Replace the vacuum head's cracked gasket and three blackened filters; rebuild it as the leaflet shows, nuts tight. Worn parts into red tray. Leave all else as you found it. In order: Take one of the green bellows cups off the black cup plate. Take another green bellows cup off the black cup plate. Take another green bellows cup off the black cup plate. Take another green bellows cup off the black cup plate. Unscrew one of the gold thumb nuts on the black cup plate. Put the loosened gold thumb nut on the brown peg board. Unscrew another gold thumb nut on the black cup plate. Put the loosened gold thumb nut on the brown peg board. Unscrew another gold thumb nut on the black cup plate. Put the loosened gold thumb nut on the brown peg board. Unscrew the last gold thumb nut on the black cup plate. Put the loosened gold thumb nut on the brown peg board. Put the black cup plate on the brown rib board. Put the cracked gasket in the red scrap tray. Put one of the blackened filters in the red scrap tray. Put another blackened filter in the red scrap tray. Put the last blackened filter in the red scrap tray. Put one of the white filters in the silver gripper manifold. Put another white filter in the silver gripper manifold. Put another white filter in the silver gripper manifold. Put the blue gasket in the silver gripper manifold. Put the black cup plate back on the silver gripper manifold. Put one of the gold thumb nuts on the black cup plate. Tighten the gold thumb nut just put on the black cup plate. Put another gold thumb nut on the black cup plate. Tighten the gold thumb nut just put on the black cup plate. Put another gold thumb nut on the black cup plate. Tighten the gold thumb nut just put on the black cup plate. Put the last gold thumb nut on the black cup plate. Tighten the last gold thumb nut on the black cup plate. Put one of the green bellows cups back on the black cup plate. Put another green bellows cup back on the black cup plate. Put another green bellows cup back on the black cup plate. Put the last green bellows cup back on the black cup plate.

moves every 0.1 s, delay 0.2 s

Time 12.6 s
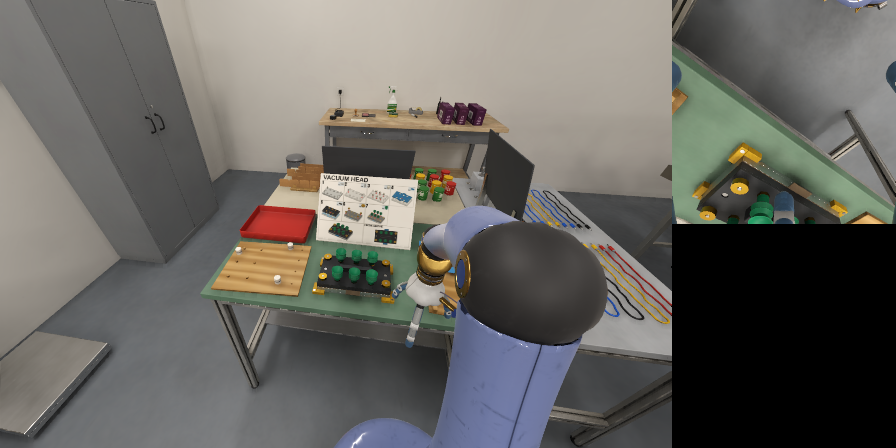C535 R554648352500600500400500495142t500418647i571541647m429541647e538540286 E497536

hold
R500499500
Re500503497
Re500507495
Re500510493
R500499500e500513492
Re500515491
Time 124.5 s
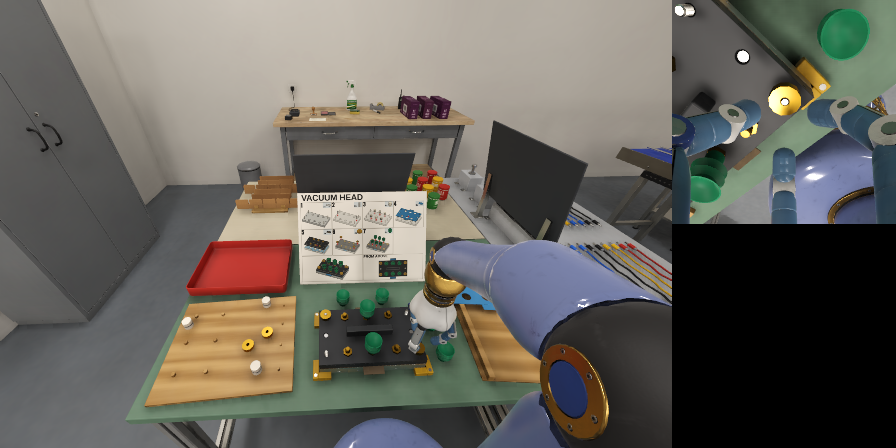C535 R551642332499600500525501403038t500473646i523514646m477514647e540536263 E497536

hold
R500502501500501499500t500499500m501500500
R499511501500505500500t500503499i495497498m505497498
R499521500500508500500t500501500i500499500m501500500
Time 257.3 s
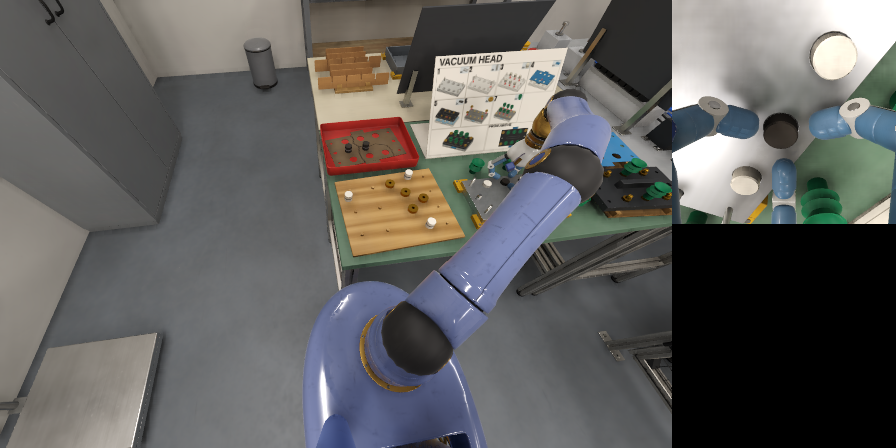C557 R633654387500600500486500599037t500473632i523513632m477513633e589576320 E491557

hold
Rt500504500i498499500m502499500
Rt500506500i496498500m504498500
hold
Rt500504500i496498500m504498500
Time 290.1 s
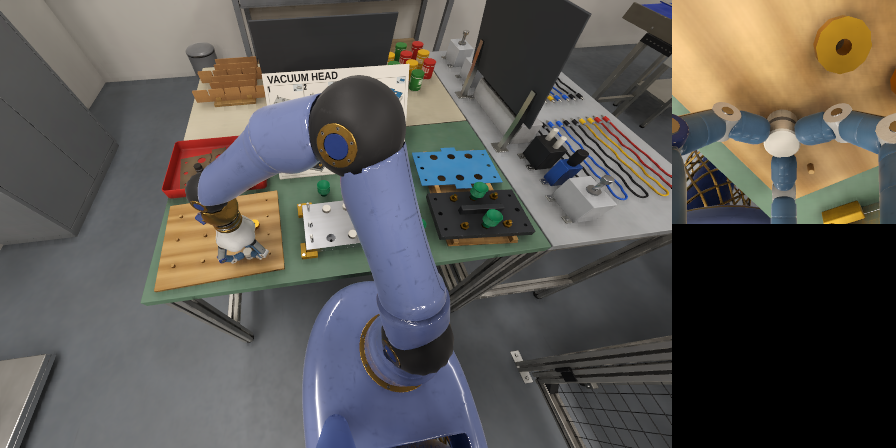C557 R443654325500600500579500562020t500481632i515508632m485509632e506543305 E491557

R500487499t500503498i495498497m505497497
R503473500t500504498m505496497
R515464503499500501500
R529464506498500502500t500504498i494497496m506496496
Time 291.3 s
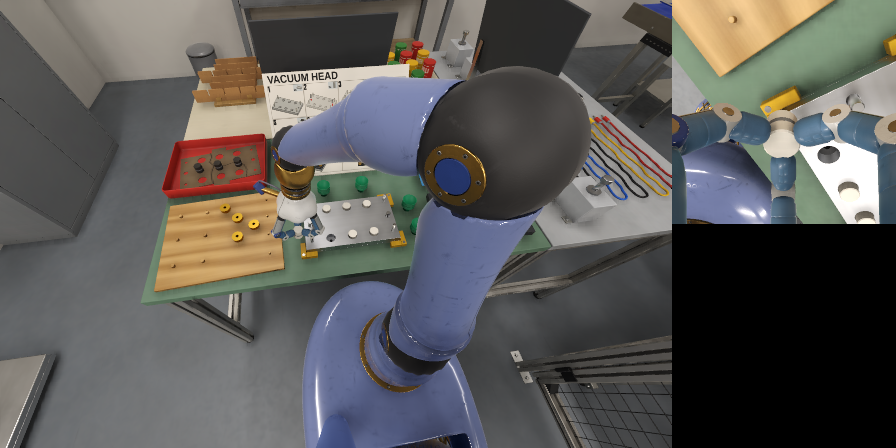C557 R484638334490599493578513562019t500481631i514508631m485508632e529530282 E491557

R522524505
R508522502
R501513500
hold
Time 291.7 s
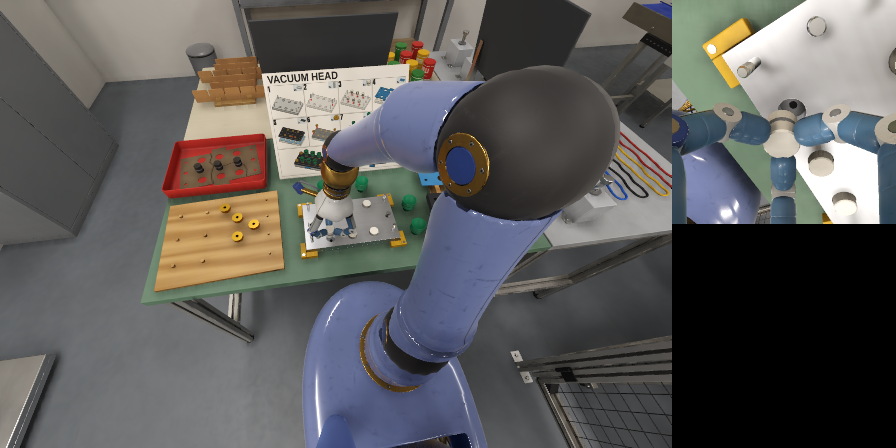C557 R497647337489599491578514561019t500481631i514508631m485508632e531531287 E491557

R500500499500500500500t500504498i495497497m506496496
Rt500503499i496498498m505496497
hold
R500501501
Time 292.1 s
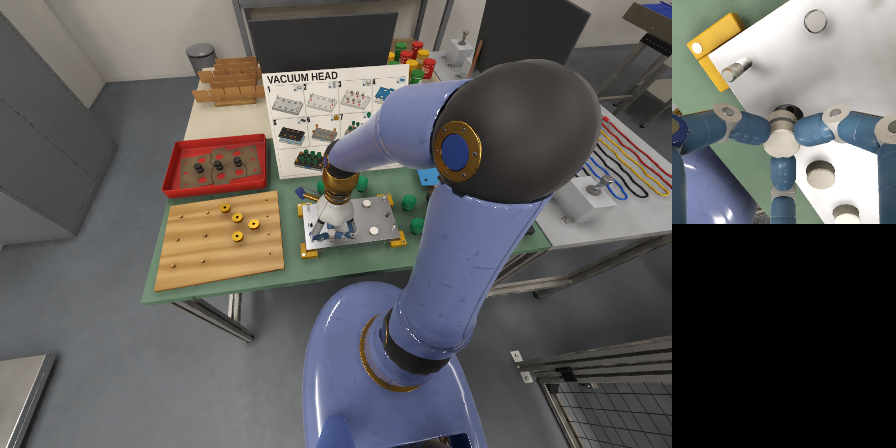C557 R497649337489599491578514562019t500481632i514508631m485508632e531531288 E491557

R499503501t500504498
R499504501
R500505501
R501503501
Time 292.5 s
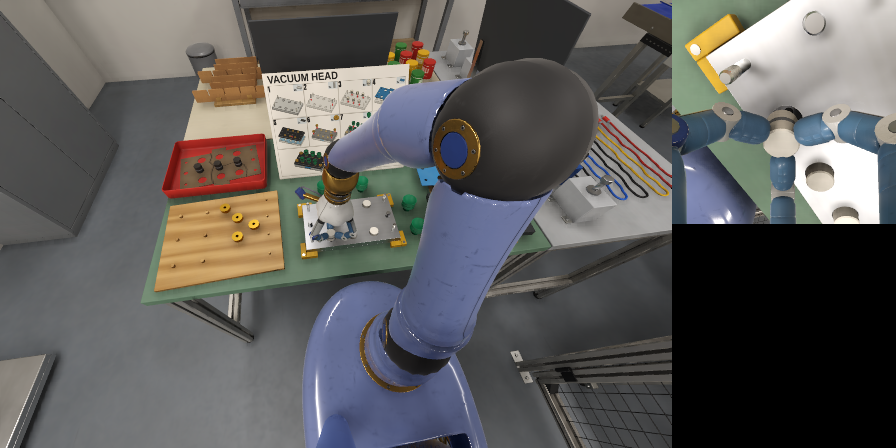C557 R497650337489599491578514561019t500481632i514508632m484508632e531532290 E491557

R502501501
R502501501
R502502502
R500502501501500498500
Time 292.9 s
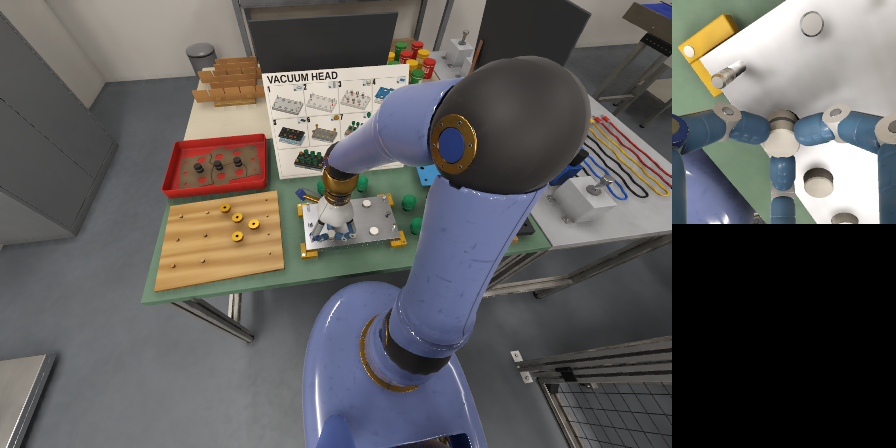C557 R498651337489599491578514561019t500481632i514508632m484508632e531532291 E491557

R499502499503500496500
R498503498504500495500
R498504499505500495500
R498505499504500495500
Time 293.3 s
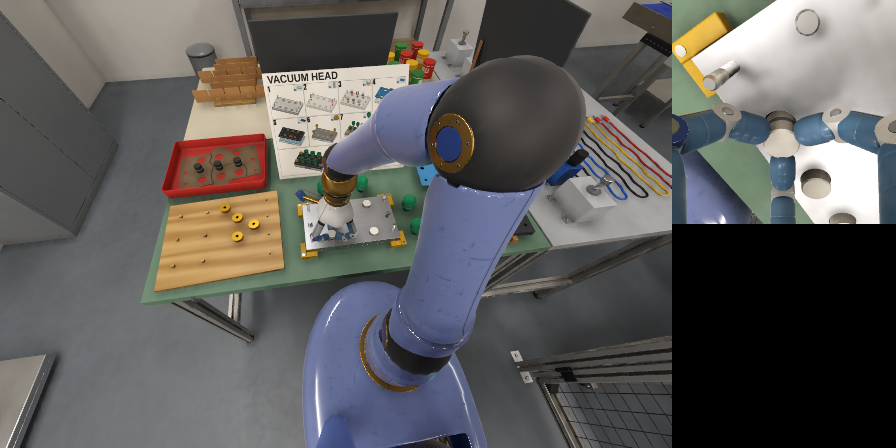C557 R498652337493600494578509562019t500481632i514508632m484508632e530532291 E491557

R499504499503500496500
R499502499502500497500
hold
R500500500
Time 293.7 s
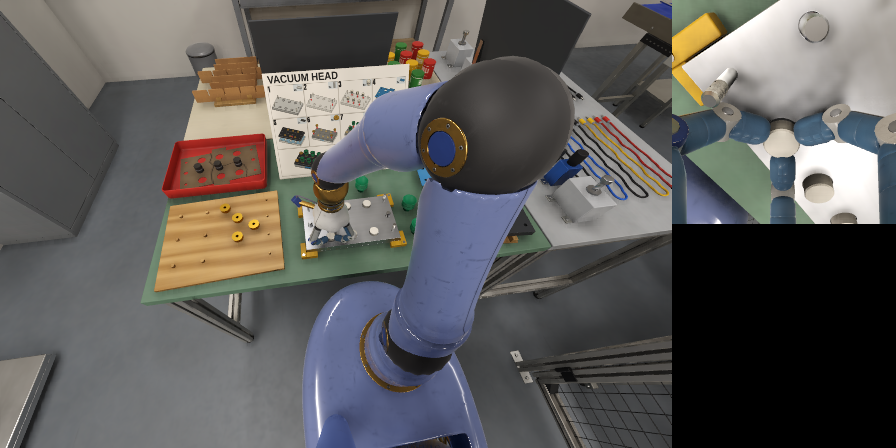C557 R497654337500600499578501562019t500481632i514508632m484508632e528532291 E491557

hold
Rt500503498i497498498m504497498
R500500500500499500500t500501499i499499499m501499499
R500500500500497500500t500499500i501500500m499500500
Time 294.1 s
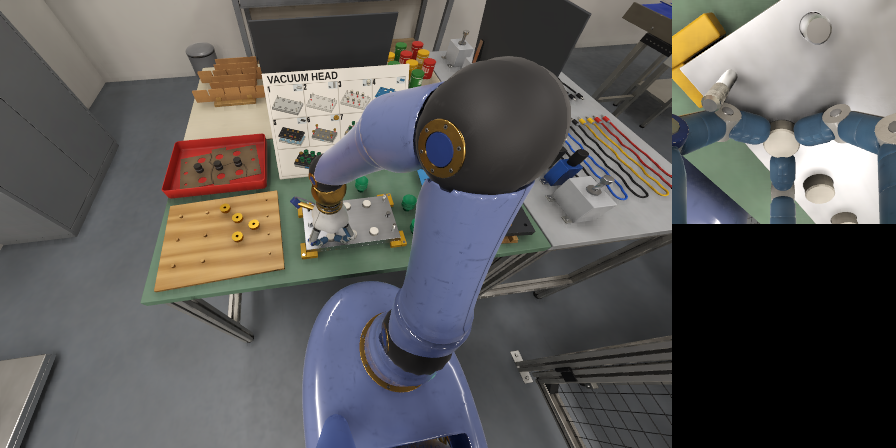C557 R497654337500600500578500562019t500481632i514508632m484508632e528532291 E491557

R500500500500497500500t500499500i501501500m499501500
R500499500500498500500t500498500i502501500m499501500
Rt500497500i502501500m498501500
R500497500t500494500i505503500m495503500
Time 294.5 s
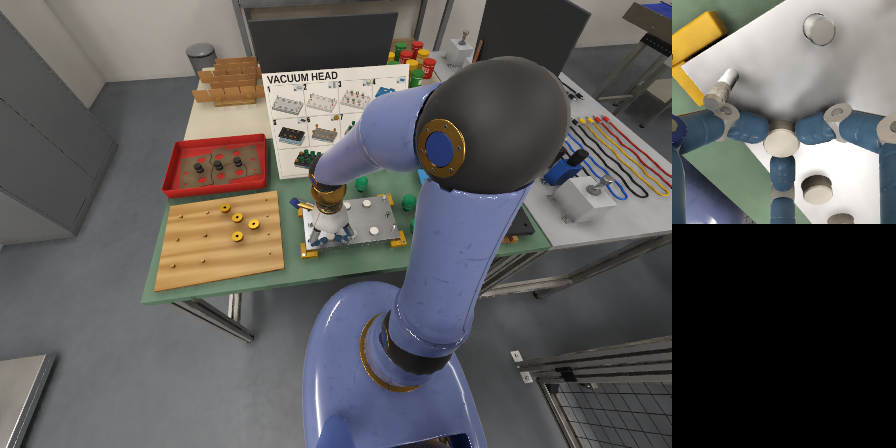C557 R497654337500600500576500565022t500480632i516509632m483509633e528532291 E491557

R500490500t500496500i505503500
R501480500500499500500
R503470502500496500500
R506465504500489500500i501501501
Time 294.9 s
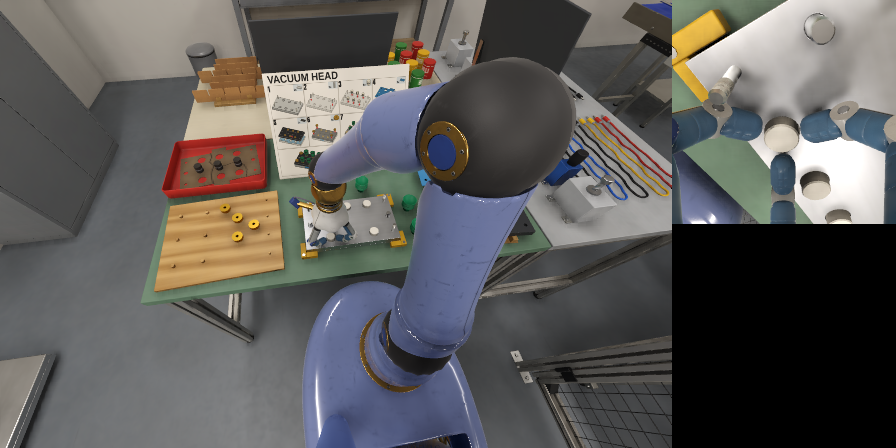C557 R497651337500600500576500565032t500475632i520511632m479511633e529531287 E491557

R508474506500473500500m500501500
R510487508500456500500
R511495509499449499500
R512498509499448499500
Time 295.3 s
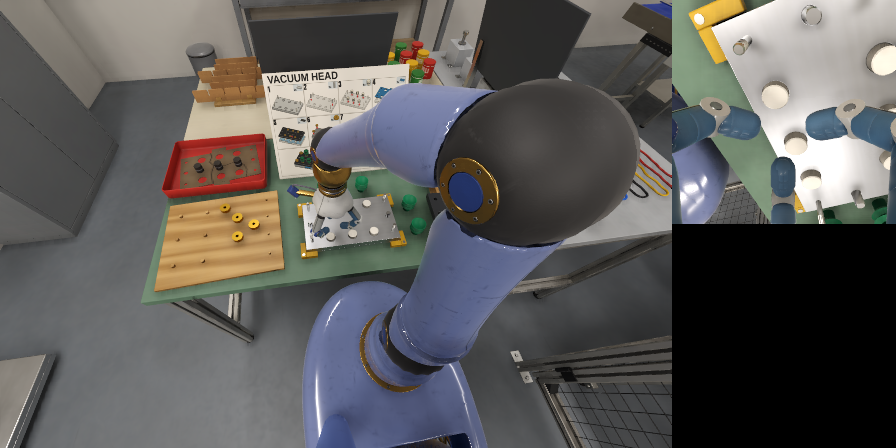C557 R500639339500600500553500585034t500474632i522512633m478512633e530530279 E491557

R511499509500447499500
R511499508500448500500
R511499508500448500500
R512500509500447499500
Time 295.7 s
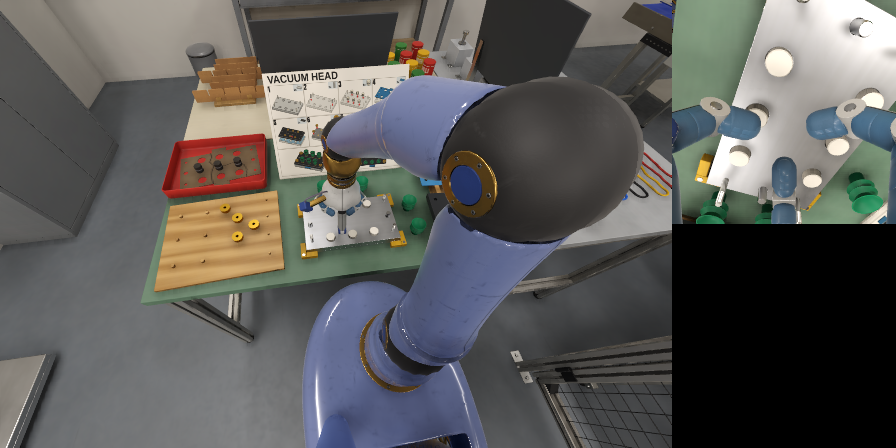C557 R505638343500600500478500597034t500474632i522512633m478513633e530530280 E491557

R512500509500448499500
R511500508500452499500
R506500505500469500500
hold
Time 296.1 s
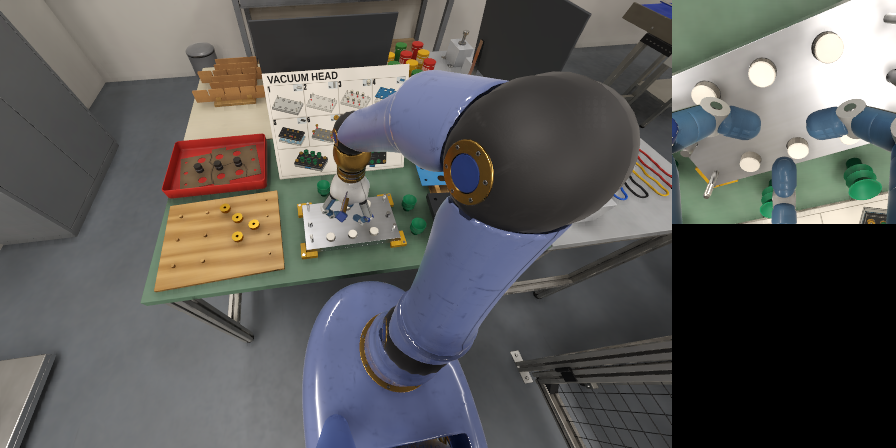C557 R510638347500600500415500553034t500474632i522512633m478513633e531530283 E491557

hold
hold
R504487502t500495501i505503500m495503500
R511476506t500491504i510506505m490505505
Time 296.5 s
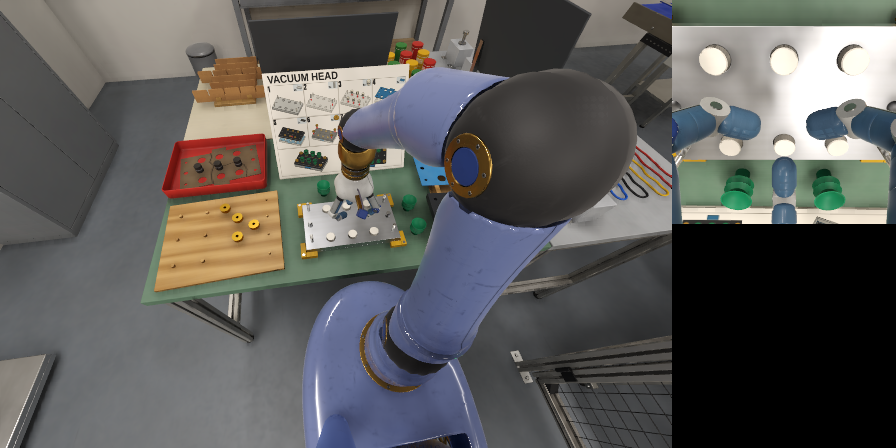C557 R511638348500600500407500537034t500474632i522512633m478513633e531530283 E491557

R527480515500501500500t500487509i514508511m486508511
R543491525500502499500t500483513i516509513m485509513
R551497531t500481510i516509509m484509509
R552499531500502500500t500483505i516509504m485509504
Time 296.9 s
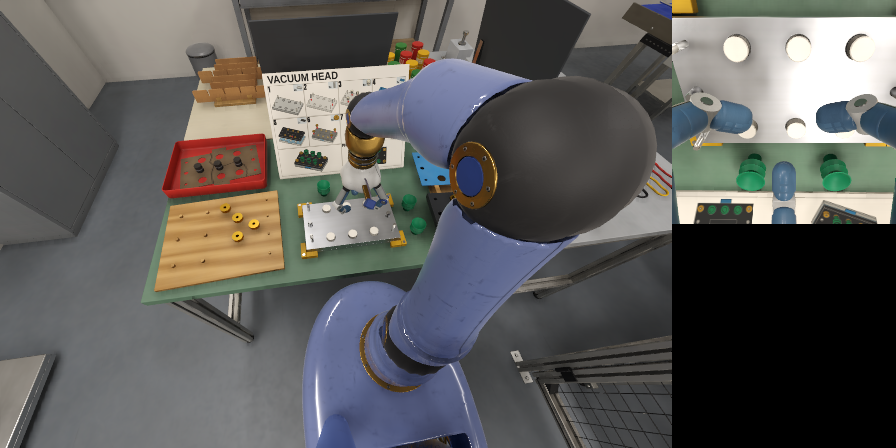C557 R519631352500600500407500538059t500464639i533519640m467519640e533530283 E491557

R552500530t500483501i516509501m484509501
R551500530501501499500t500485500i513507500m487507500
R552500531501502499500
R552500531
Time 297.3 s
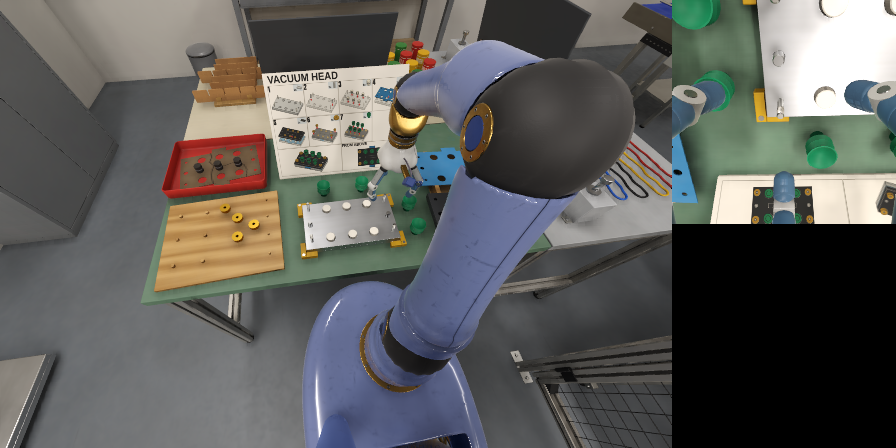C557 R541631365499600499408500540102t500442647i552530647m449530647e540533294 E491557

R551501531
R552500531501502499500
R551500530
R552500531501502499500
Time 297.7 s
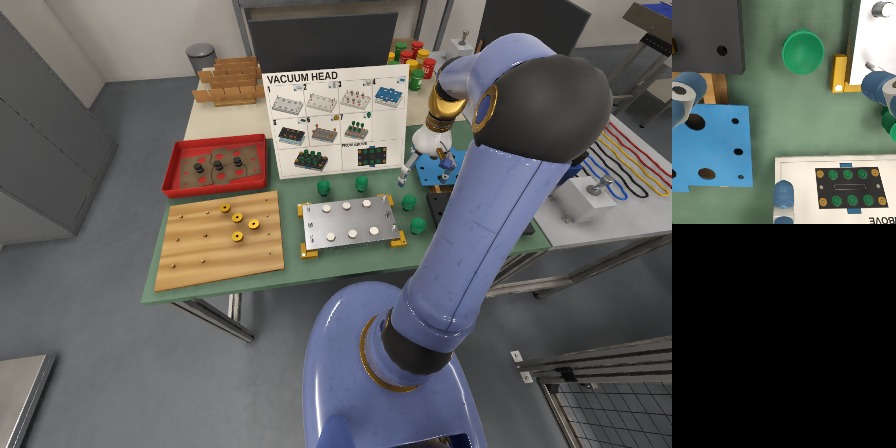C557 R564631379499600499409500541115t500434647i557533647m443533647e549539306 E491557

R552501531
R551502531501501499500
R547506528501502499500
R540511524
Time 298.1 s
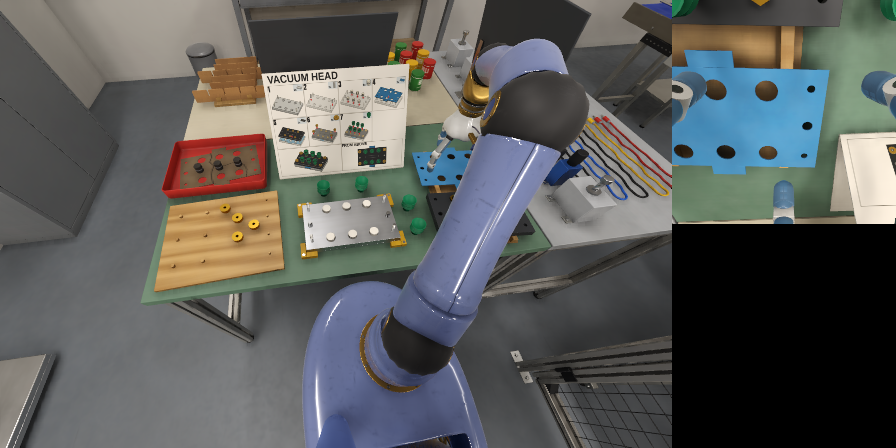C557 R586631392500600499410500544115t500434647i557533647m443533646e560552320 E491557

R525518516
R510522507
R502514502
hold
